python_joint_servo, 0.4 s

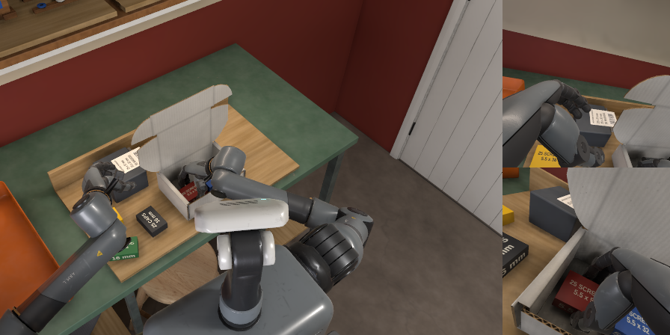R joints 14 49 -27 114 37 -62 41, 573 -210 33, -3 20 -98, 100 9 -1, 47, tips 16 14 124, 26 77 125, 6 78 124, -14 43 57. L joints 43 49 -53 124 19 -61 119, 586 -14 214, 25 -72 -65, -94 -33 0, 59, tips 16 -9 123, 27 -84 125, 6 -85 125, -13 -40 67. Torso joints 673. Base. Camera -198 208 1167, 50 -41 -76, -58 -81 6
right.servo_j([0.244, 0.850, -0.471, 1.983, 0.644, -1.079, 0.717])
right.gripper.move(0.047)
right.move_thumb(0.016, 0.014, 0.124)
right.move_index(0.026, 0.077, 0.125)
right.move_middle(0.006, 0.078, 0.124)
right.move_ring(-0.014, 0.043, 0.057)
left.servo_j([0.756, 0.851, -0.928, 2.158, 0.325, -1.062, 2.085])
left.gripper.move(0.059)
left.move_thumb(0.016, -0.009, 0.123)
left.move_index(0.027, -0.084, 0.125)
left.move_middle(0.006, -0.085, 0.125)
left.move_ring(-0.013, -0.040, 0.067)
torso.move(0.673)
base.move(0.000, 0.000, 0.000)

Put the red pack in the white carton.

right.servo_j([0.242, 0.849, -0.472, 1.983, 0.638, -1.075, 0.718])
right.gripper.move(0.052)
right.move_thumb(0.016, 0.011, 0.124)
right.move_index(0.026, 0.080, 0.125)
right.move_middle(0.006, 0.081, 0.124)
right.move_ring(-0.013, 0.042, 0.057)
left.gripper.move(0.060)
left.move_thumb(0.017, -0.008, 0.123)
